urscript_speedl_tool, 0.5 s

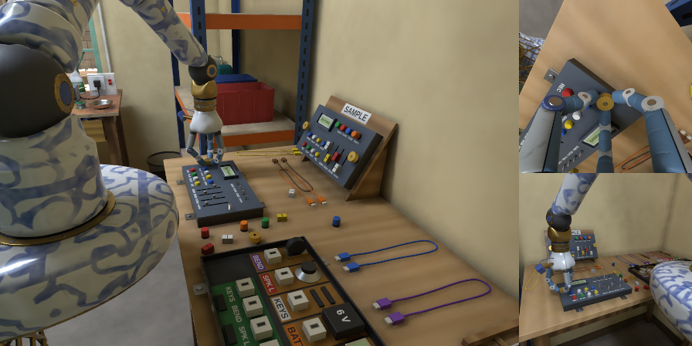R -141 383 881, 0 100 1, 88 -1 47, 22, tips 0 -20 144, 17 9 145, -16 8 144. Base. Camera 426, 1 43 90, 100 -1 0

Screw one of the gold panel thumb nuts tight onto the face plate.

speedl(in_tool([0.000, 0.001, -0.003, 0.00, 0.00, -0.15]), a=5)
rq_move(255)
set_thumb([0.000, 0.026, -0.013])
set_index([-0.037, -0.021, -0.023])
set_middle([0.035, -0.021, -0.022])
set_base([0.000, 0.000, 0.000])
